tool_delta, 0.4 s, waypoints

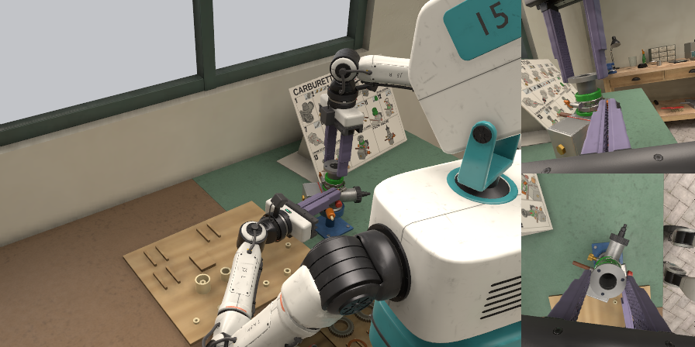R 189 717 1125, 0 100 0, 36 0 -93, 57. L 182 773 1076, 76 0 65, 65 2 -76, 3. Base. Camera 914, 0 55 83, 100 -1 0

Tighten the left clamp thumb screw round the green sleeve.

R500499500500500500490 L500502500498501601497 B500500500
